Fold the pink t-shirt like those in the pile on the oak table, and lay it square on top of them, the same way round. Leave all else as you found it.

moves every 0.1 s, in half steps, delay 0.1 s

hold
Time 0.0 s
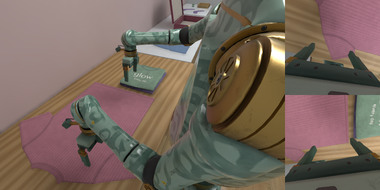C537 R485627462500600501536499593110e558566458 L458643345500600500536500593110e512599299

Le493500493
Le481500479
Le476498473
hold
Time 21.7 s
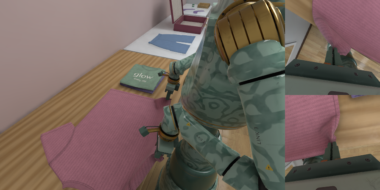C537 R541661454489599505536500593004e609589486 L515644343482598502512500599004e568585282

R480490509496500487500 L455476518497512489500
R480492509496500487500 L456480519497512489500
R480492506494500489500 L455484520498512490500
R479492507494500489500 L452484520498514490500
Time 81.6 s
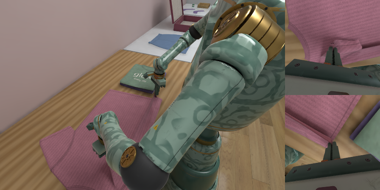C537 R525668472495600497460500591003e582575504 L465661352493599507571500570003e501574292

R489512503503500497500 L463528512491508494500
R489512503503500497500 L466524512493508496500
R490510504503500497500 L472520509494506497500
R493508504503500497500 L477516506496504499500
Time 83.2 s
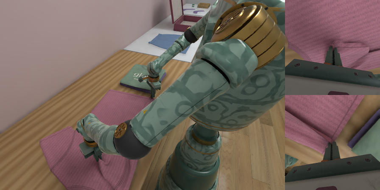C537 R520674474500600499460501591003e575578499 L453673356500600500577500563003e496580312

R489512503 L492518503500502500500
R494508503 L493512502
R499502501
hold
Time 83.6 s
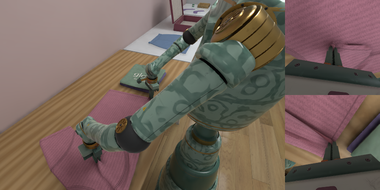C537 R518677475500600499460501592003e573580497 L451677356501600500578499563003e496581317

hold
hold
R496500507501500499510 L500502500500500500511
R490498516501500499516 L500502500499500501526
R485498524 L500498500
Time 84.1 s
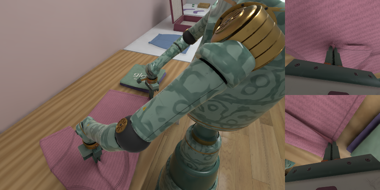C537 R517677475500600500460500591012e572580497 L451677356500600500578500563011e496581317

R483498531500502500504 L500494500500500500507
R483494523500504500500 L499488501
R485486513501504501505 L497482503501500501500
R489474506501508501500 L496472501503500503500
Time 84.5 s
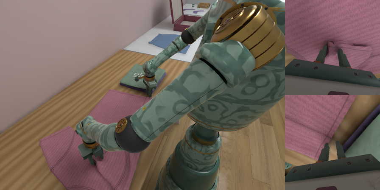C537 R514676481501600500461500592023e570579497 L450676356500600500578500563036e495581317

R492462503500510500503e496480518 L496464501503500503504
R490460502500510500500 L496462501503500503500
R487462502500512500503 L493464502506500503500e491480475
R487464499500514500500 L490466504507500504500
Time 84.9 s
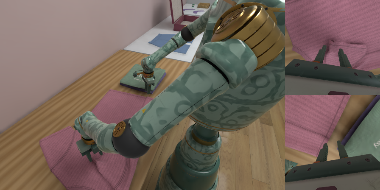C537 R511669482500600500467500594031e570575500 L449669357498600502578501563040e495578311

R486466497500518500503 L490466504507498504500
R484468493499518499500 L489468506509496506500
R480468492499518499500 L487470504507498507500
R479470488500518500500 L486472506506498506500
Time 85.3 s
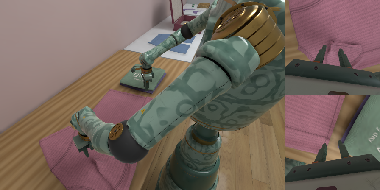C537 R508661481500600500481500598037e568572502 L447661358493599508577500564040e494574305

R480472489500516500504 L486472506507498504500
R483478489500514500500 L487476504507498504500
R487484490500510500500 L489482503504498504500
hold
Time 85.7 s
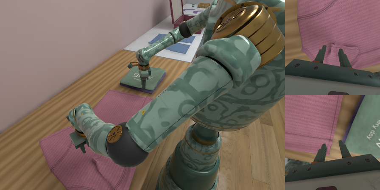C537 R504656479500600500491500600041e566571501 L444656359490599512576500565040e493573303

R499496499500502500500 L499496501501500501500
R500500500
hold
hold
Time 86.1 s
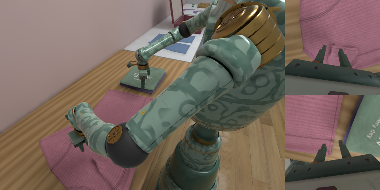C537 R503655478500600500494500600041e565571501 L443655359488598513576500565040e493572302

R500498500
hold
Re500504506 Le499504496
hold
Re502508507 L501498499e496508493
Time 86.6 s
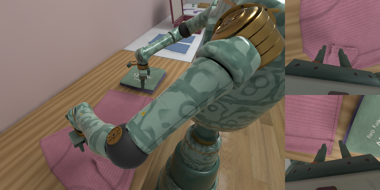C537 R503655478500600500494500600041e565571501 L443655359488598513576500565040e493573302

Re500510508 Le497508492
Re500512508 Le497512492
Re502510510 Le496512493
R501498501e502512510 Le494512492
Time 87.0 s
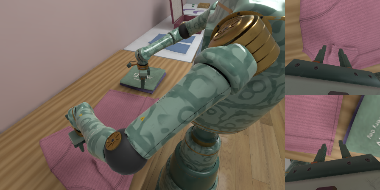C537 R503655478500600500494500600041e565573503 L443655359488598513576500565040e493575300

Re500514511 L500498500e496514490
Re500516511 Le494516489
R500498500e500518511 Le494518489
Re499518513 Le494518489
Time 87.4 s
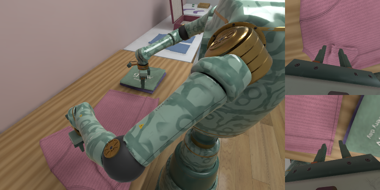C537 R503655478500600500494500600041e566576505 L443655359488598513576501565040e492578298

Re499518513 Le493518490
Re499520513 Le491520489
Re499522513 Le493522487
Re497522514 L500498500e491524489
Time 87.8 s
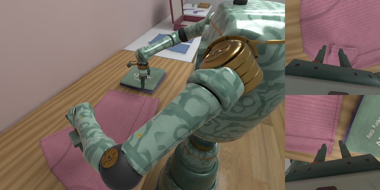C537 R503655478500600500494500600041e566580508 L443655359488598513576501565040e490582295

Re497522514 Le491524489
Re496522513 Le491524489
Re496522513 Le490522490
Re496522513 Le490522490
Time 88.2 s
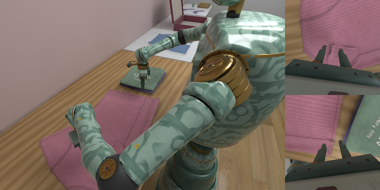C537 R503655478500600500494500600041e566585511 L443655359488598513576501565040e488587293

Re496522513 Le490524490
Re495522511 Le491524492
Re495522511 Le491522492
Re495522511 Le490522493
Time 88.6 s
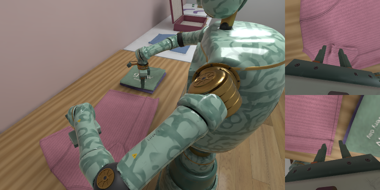C537 R503655478500600500494500600041e565590514 L443655359488598513576500565040e487592291

Re493522513 Le490524493
Re492522511 Le490524493
Re492522511 L501500499e490524493
Re492520511 Le489524495
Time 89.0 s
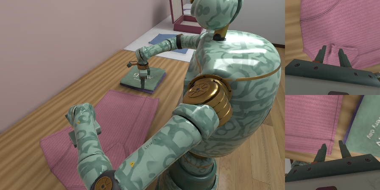C537 R503655478500600500494500600041e564595517 L443655359488598513576501565040e484597289

Re492522511 Le489524495
Re490522510 Le487524496
Re490520510 Le487524496
Re490520510 Le489524497
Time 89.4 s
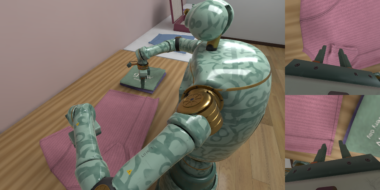C537 R503655478500600500494500600041e562599520 L443655359488598513576501565040e482602287

Re489520509 Le489524497
Re489520509 Le487524499
Re487520510 Le487524499
Re487520510 Le487524499
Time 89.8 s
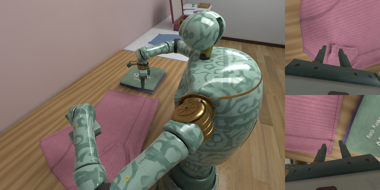C537 R503655478500600500494500600041e560604522 L443655359488598513576501565040e480607287

Re487520510 Le487524499
Re486520509 Le486524500
Re486520509 Le486524500
Re487516507 Le487522502
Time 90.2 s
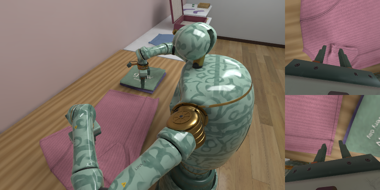C537 R503655478500600500494500600041e558608524 L443655359488598513576500565040e477613286

Re489514506 Le490518502
Re490512504 L501500499e490516502
Re490510504 L501502499e492516500
R500502500e492510503 Le492514503
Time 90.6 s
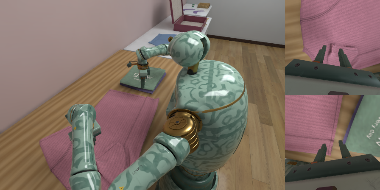C537 R503655478500600500494500600041e556611526 L443655359488598513576500565040e474617286

Re492510503 L500502500e493512502
Le494510500
hold
Re496504501 Le496506501
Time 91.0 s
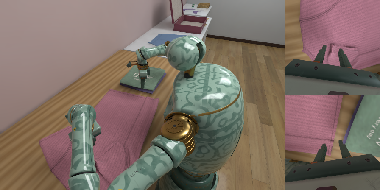C537 R503655478500600500494500600041e555613527 L443655359488598513576500565040e473620286

hold
hold
hold
hold
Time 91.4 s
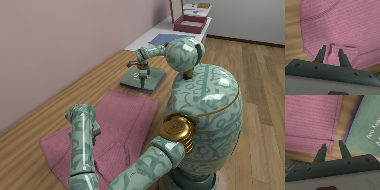C537 R503655478500600500494500600041e555614527 L443655359488598513576500565040e472620286

hold
hold
R493500502501498499500 L494500503497506500500
R486500503501496499500 L487500504493514499500
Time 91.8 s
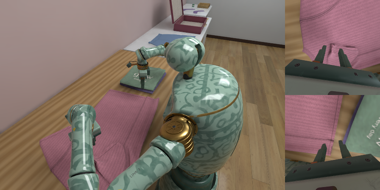C537 R503655478500600500494500600041e554614527 L443655359488598513576501565040e472620286

R477502506500494500500 L479502507491520497500
R472502509500494500500 L472500509490522499500
R468502510500494500500 L468500510487528499500
R462502510499492501497 L462502513486532500500
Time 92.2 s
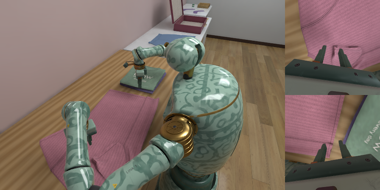C537 R496655480501600500489500599041e550614526 L437655361492599506587504549040e467621293

R459502510499490501500 L461502515486532500500
R461504512500490500500 L459502516484532499500
R461504512501492501500 L458504515484534499500
R461504512501492501500e473516490 L456504516486534500497
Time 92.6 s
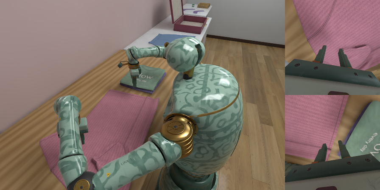C537 R488656482501600500483500598038e546616524 L429656364494600498596506529040e462621301

R459506510500492500500 L455504515486532500500
R459508510500492500500 L455506515484532499500e479494547
R461506512500492503500 L454504516486532500500e482488547
R461506512500490503500 L454504516484534502500e484492548
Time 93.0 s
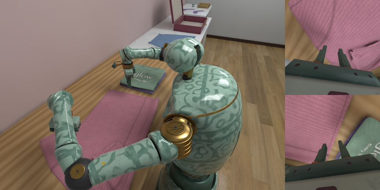C537 R479657485501600500477500597038e539618522 L419657367494599489600506503037e457621311

R459508513501490501500 L452504518484534502500e485498553
R459510513501492501500 L452508518486532500500e487502554
R461510512500492500500 L452508518486532500500e491502552
R461508512500492500500 L451506519486534500500
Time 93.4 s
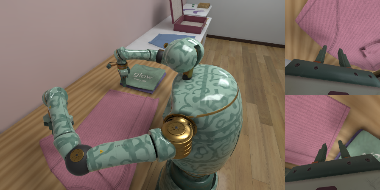C537 R470659488501600500470500595038e534621518 L408659371491597479597504478037e454620323

R461510512500492503500 L448506519486534500500
R461512512500490503497 L448510519486534503497
R458516512501490501500 L448516522486534506497
R458520512501492501500 L447520523487534510500
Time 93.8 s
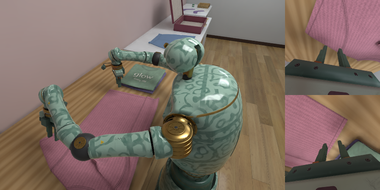C537 R461662490501600500463501593035e528624514 L397661375486595472589500453034e452622337

R459528513501492501500 L444528526489534511500
R461534512501492501500 L444532529490534513500
R463534512500494503500 L448532528492530511500
R469530509500494503500 L454530525493526510500
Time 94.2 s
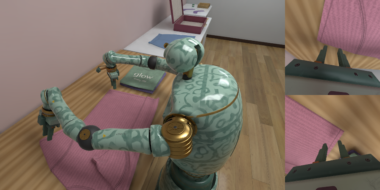C537 R451670493501600500457501590035e520629507 L384668382472591469573499431034e454626352

R475522509 L462522519494522509500
R482518507501496501500 L471516516496516507500
R490510502 L483508509497510506500
R497502500
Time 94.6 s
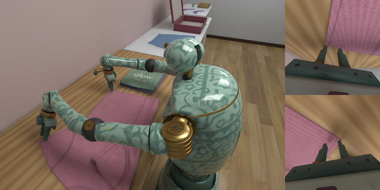C537 R447674495501600500455501589035e518631503 L378672385465589469564499424034e455625358

hold
hold
R503506497 L501508499
R506514494 L503518497501498501500
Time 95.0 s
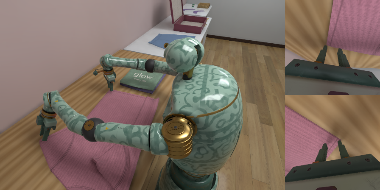C537 R447674495501600500455500589035e517631503 L377673385464588470564499423034e455626358

R506518494500500503500 L503522497
R506516494 L503518497503500500500
R503510497 L503510497
hold
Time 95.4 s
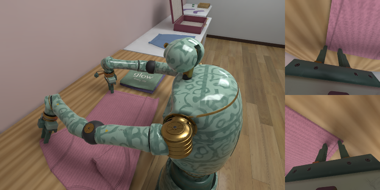C537 R448678494500600500455499589035e519634504 L378677384464588470564500423034e455628357

hold
L501498501
hold
hold
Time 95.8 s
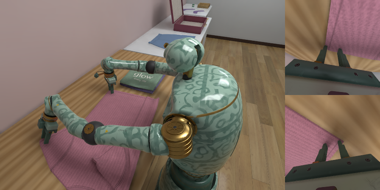C537 R447678494500600500455500589035e519634503 L378677384464588471564501423034e455628356

R501500499 L501502499
R501502499 L501504499
R501504499 L501504499
R503504500 L500504500
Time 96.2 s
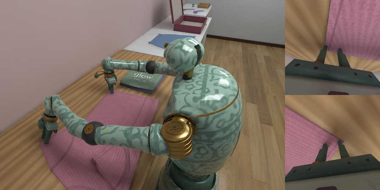C537 R447678493500600500455500589035e519634503 L378678384464588471564501423034e455628357

R503504500 L501504501
R500506500500500500497 L503504500
R500504500500500500496 L501506499
hold
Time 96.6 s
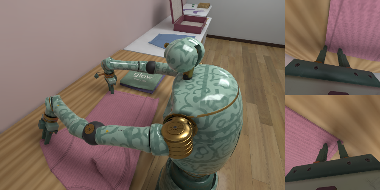C537 R448679494499600501455499589031e519634503 L378678384464588471564501423034e455629357

R501504499499502499503
hold
R500504500500500500500
hold
hold
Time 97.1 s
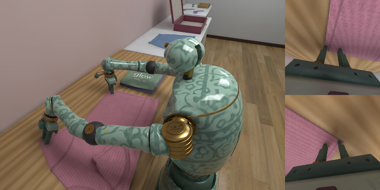C537 R448679493499600500455499589034e519634503 L378678384463588471564501423034e455629357

hold
R501504499500500500494 L501504499500500500493
R503504497 L503504497
R504504496499500499490 L503506494500500500494
R503506494 L504506493
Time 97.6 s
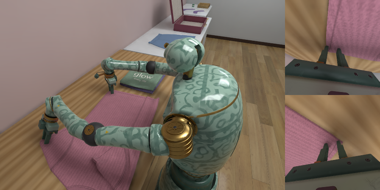C537 R448679493499600500455499589023e519635503 L378678384463588470564501423022e455629356

R503506494500500500493 L504506493500500500495
R504504493 L504506493
R504504493499500499495 L504506493500500497494
R504506493 L506504494
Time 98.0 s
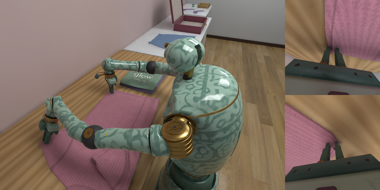C537 R448679492499600500455499589011e519635504 L379678383463588471564501423011e455630353

R504506493500500500496 L506506494500500500497
R504504493 L504506493500498500500
R503504494499500499495 L504504493
hold
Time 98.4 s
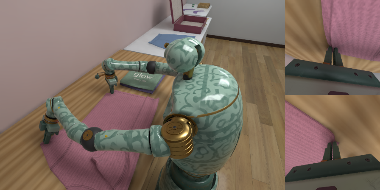C537 R449679491499600501455499589002e520635504 L380678382463588471564501423007e455631351

hold
L501506499
hold
hold
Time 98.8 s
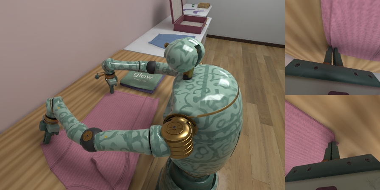C537 R449679491500600500455500589002e520635504 L380678382463588471564501423007e455631351

hold
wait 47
R501502499500498500500 L503500497
R501498499500496500500 L503492497500500497500
R501494499500494500500 L504484499499498496495
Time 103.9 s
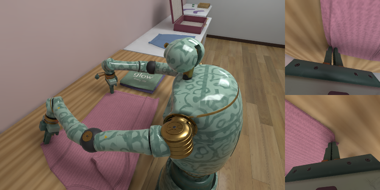C537 R449679491500600500454500589002e520635504 L380678382464588470564501423006e455631351

R501490499500492500500 L506478500499496499500
R501488499500490500500 L507474498499494501500
R503486497500488500500 L506474497500494500500
R504486499500488500500 L506476497500494500500
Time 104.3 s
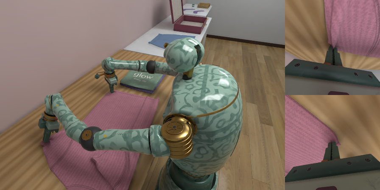C537 R449677490500600500448500586002e519634504 L381674382465588469567500426003e454630351

R504488499500488500500 L507476498500492500500
R504488499500488500500 L508476497499492499500
R504486499500488500500 L508476497499494499500
R507486498500488500500 L508476497500494500500
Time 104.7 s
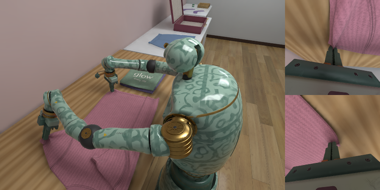C537 R450674490500600500441500580002e520633505 L382669381467588467571499429003e454627351

R507488498500488500500 L510478496500494500500
R507492498500492500500 L510482496500494500500
R506494497500494500500 L508486497
R504496499500496500500 L504492499500498500500
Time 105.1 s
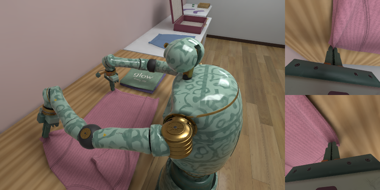C537 R451672490500600500435500576002e520632506 L384664381469588466573500432003e454626351

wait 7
L501498499
hold
hold
hold
hold
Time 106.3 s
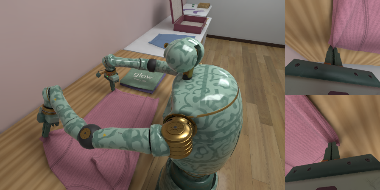C537 R451672490500600500434500575002e521632506 L384664380469588465574500432003e454626350

hold
hold
hold
hold
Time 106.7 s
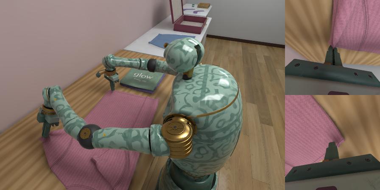C537 R451672490500600500434500575000e521632506 L384664380469588465574500432003e454626350

hold
hold
R501496499500498500500 L507490498500498500500
R501496499500496500500 L507488498
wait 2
